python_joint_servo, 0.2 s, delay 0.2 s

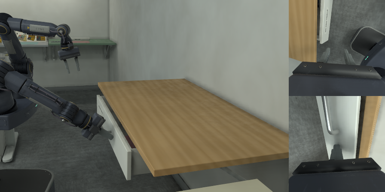R joints 54 54 39 82 -3 8 -153, 653 -404 789, 77 21 -60, 58 15 80, 0. L joints -90 57 -87 94 -146 -73 111, 417 9 1011, 20 5 -98, -92 -34 -21, 45. Torso joints 434. Base. Camera 745 -1659 1354, 4 96 -28, 100 -4 3
right.servo_j([0.948, 0.944, 0.675, 1.431, -0.048, 0.141, -2.672])
right.gripper.move(0.000)
left.servo_j([-1.575, 0.990, -1.523, 1.644, -2.551, -1.280, 1.936])
left.gripper.move(0.045)
torso.move(0.434)
base.move(0.000, 0.000, 0.000)

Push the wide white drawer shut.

right.servo_j([0.923, 1.037, 0.732, 1.337, -0.075, 0.125, -2.696])
